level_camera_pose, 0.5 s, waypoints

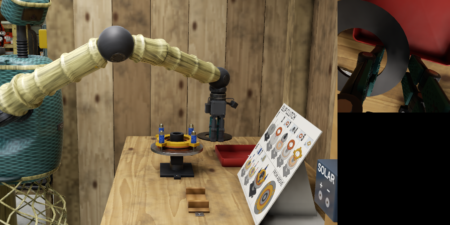R 194 418 1687, -1 100 0, 2 0 -100, 39. Base. Camera 512, 0 19 98, 100 -1 0
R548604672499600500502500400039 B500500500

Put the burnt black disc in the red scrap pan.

R575610661500600500503500400030
